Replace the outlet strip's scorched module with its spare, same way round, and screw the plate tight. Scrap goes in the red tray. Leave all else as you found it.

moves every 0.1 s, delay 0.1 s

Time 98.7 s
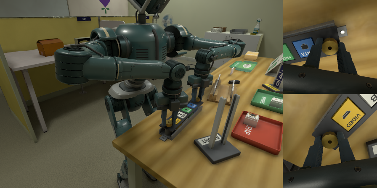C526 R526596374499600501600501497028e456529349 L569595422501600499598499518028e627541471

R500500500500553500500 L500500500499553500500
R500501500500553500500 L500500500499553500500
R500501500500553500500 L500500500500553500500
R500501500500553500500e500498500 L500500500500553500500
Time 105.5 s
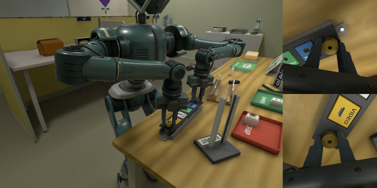C526 R526596374499600501597501478028e456529349 L569595422501600498600499498028e627541471

R500500500499555500500 L500500501500555500500
R500500500500555500500 L500500501500554500500e500496500
R500500500500555500500 L500500500500554500500
R500500500499554500500e500497500 L500500500500555500500
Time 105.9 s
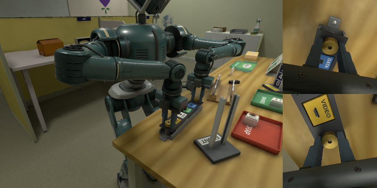C526 R526596374500600501549501413028e456529349 L569595422501600499567498426028e627540471

R500500500500554500500 L501500500500555500500
R500500500500555500500 L501500500500555500500e501496501
R500500500499555500500 L501500500500554500500
R500500500499554500500 L501500500500554500500
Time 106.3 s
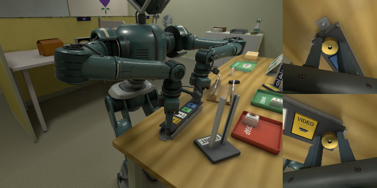C526 R526596374500600501470501404028e456529349 L569595422501600499491499400028e627539470

R500500500500554500500e502497501 L501500500500555500500
R500500500500555500500 L501500500500555500500e500497500
R500500500500555500500 L501500500500554500500
R500500500500555500500 L501500500500554501500
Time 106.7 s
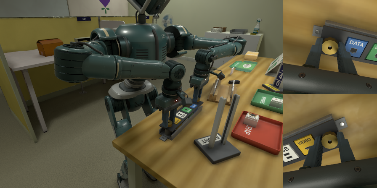C526 R526596374500600501410500456028e456527349 L569595423501600499421501439028e627538470

R500500500500555500500 L501500499500555501500e500496500
R500500500500553501500 L500500499500554500500
R500500500500549501500 L500500499500549500500
R500500500500541500500 L500500499500541500500
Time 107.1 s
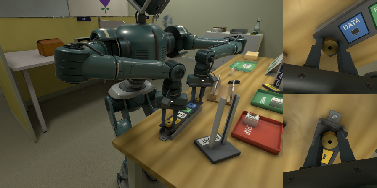C526 R526596374500600500405500533028e456528349 L569595423502600500401502512028e627537470

R500500500500524500500 L500500499500524500500
R500500500500509501500 L500500499500509501500
hold
hold
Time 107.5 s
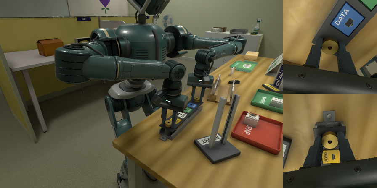C526 R526596374500600500415500553028e457528349 L569595423502600500406502534028e627537470

R500500500500499500514 L500500499500499500514
hold
R500500500500500501500
hold
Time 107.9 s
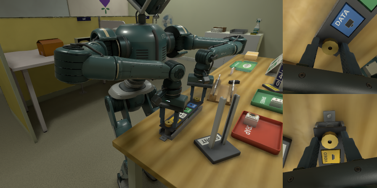C526 R526596374500600500415500552042e457528349 L569595422502600500406502534042e627537470

R500500500500498500500 L500500500500498501500
R500500499500489500500e499495500 L500500500500489501500
R500500500500478500500 L500500500500478500500
R500500500500464500500 L500500501500464500500
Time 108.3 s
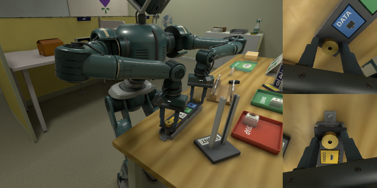C526 R526596374500600500407500537042e457527349 L569595422501600500402501517042e627537470

R499500500500453500500 L500500500500453500500e500500501
R500500500500449500500 L500500500500449499500
R500501500500448500500 L500501500500448499500
R500501500500448500500 L500501500500448500500
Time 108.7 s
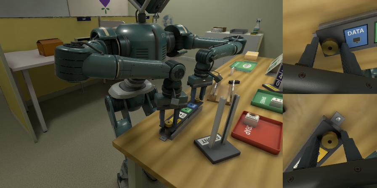C526 R526596374500600500406500465042e457528349 L569595422501600499415501447042e627538470

R500499500500448500500 L500500500500448500500e500500500
R500499500500448500500 L500499500500447500500
R500500500500448500500 L500499500500447500500
R500500500500447500500e500499500 L500500500500448500500
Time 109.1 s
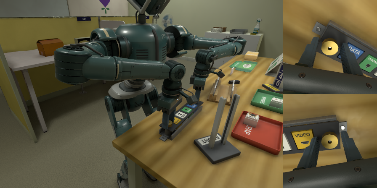C526 R526596374500600500458500409042e456529349 L569595422501600499478499402042e627539471

R500500500500447500500 L500501500500448500500
R500500500500448500500 L500500500500448500500
R500500500500448501500 L500500500500448500500e501501501
R500500500500448501500e501498500 L500500500500448500500
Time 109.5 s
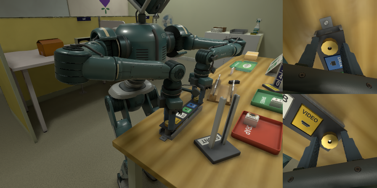C526 R526596374499600500535500406042e457529349 L569595422501600498553498415042e627540471

R500500500500448500500 L500500500500448500500
R500500500500448500500 L499500500500448500500
R500500500501448500500 L500500500500448500500
R500500500501448500500 L500500500500448501500e499501500
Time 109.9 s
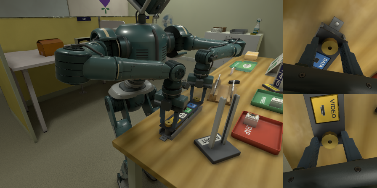C526 R526596374499600501591501458042e457529349 L569595422502600498597498478042e627541471

R500500500500448500500 L500500500500447501500
R500500500500447500500e500497500 L500500500500447500500
R500500500500447500500 L500500500501448500500
R500500500500448500500 L500500500500448500500
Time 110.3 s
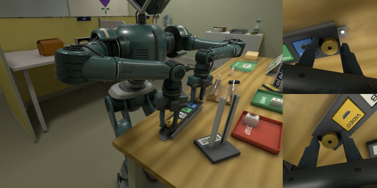C526 R526596374500600500594500535042e456529349 L569595422501600499585499553042e627542471

R500500500500450500500 L500500500500450500500
R500500500500459500500 L500500500500459500500e500500500
R500500500500470500500 L500500500500470500500
R500500500500484500500 L500500500500484500500
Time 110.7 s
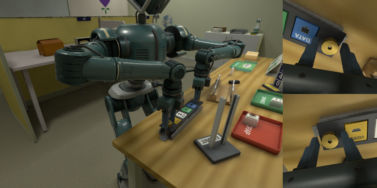C526 R526596374500600500556500583042e456529349 L569595422502600499538500593042e627542471

hold
hold
R500500500500500500460 L500500500500500500460
R500500500500500500460 L500500500500500500460
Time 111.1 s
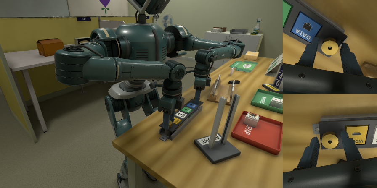C526 R526596374500600500552500585038e456530349 L569595422502600499534500594040e627543471

R500500500500500500462 L500500500500500500460
hold
hold
hold
R500500500500503500500 L500500500500503500500
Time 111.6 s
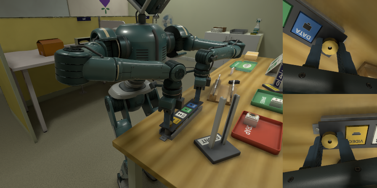C526 R526596374500600500552500585028e456530349 L569595422502600499534501594028e627543471

R500500500500517500500 L500500500500517500500
R500500500500533500500e500498500 L500500500500533500500
R500500500500545500500 L500500500500545500500
R500500500500552500500 L500500500500552500500
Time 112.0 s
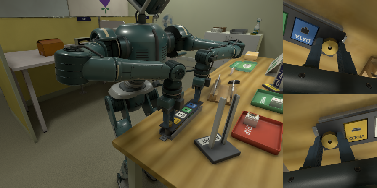C526 R526596374500600500578500563028e456529349 L569595422502600499563500578028e627542471

R500500500500554500500e501498500 L500500500500554500500e501496500
R500500500500554500500 L500500500500554500500
R500500500500554500500 L500500500500555500500
R500500500500555500500 L500500500500555500500
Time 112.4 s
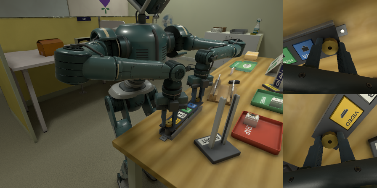C526 R526596374500600501599500487028e456529349 L569595422502600499600499508028e627541471

R500500500500555500500e501498500 L500500500500554500500e502496501
R500500500500555500500 L500500500500554500500
R500500500500555500500 L500500500500555501500
R500500500500554500500 L500500500500555501500
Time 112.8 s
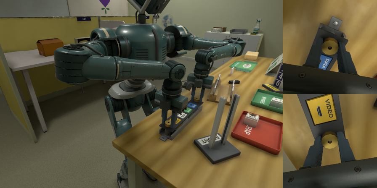C526 R526596374500600501558501419028e456529349 L569595422501600499574498433028e627540471

R500500500500554500500e501498500 L500500500500555501500e501494500
R500500500500555500500 L500500500500554501500
R500500500500555500500 L500500500500554501500
R500500500500555500500 L500500500500555500500
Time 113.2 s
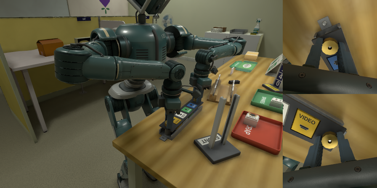C526 R526596374500600501480500402028e456529349 L569595422501600499501499400028e627538470

R500500500500554500500e500498500 L500500500500555500500
R500500500500554500500 L500500500500555500500
R500500500500555500500 L500500500500555500500
R500500500500555500500 L500500500500554501500
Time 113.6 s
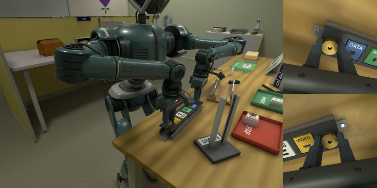C526 R526596374500600500415500447028e456528349 L569596422501600499428500431028e627538470

R500500500500555500500e501497500 L500500500500555501500e501495499
R500500500500555500500 L500500500500555500500
R500500500500551500500 L500500500499551500500
R500500500500543500500 L500500500499543500500
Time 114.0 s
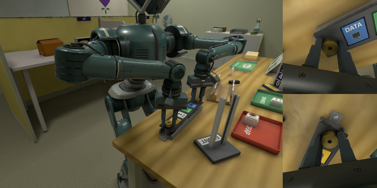C526 R526596374500600500403500523030e457528349 L569596422501600500400501502030e627537470

R500500500500526500500 L500500500500526500500
R500500499500511500500 L500500500500511500500
hold
hold
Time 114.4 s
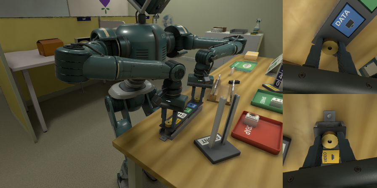C526 R526596374500600500414500551028e457528349 L569596422501600499405502532028e627537470

R500500500500502500518 L500500500500502500518
hold
hold
R500500500
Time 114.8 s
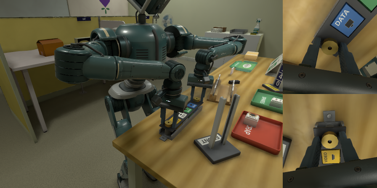C526 R526596374500600500415500552044e457528349 L569596422501600499406502534044e627537470

L500499500
R500497500 L500496500
R500492500500499500500 L500492500500499500500
R499484499500496500500 L501484501500496500500
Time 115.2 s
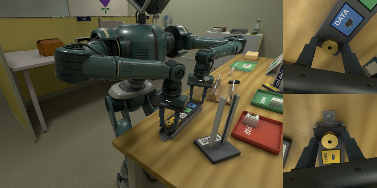C526 R526595374500600500415500553046e456528349 L569594422501600499406502534046e627536470

R497476499500491501500 L501476503500491500500
R494467498500482501500 L501467505500483500500
R492461497500475500500e489480503 L502461508501475500500e500477509
R491461496500471500500 L502461509501470500500
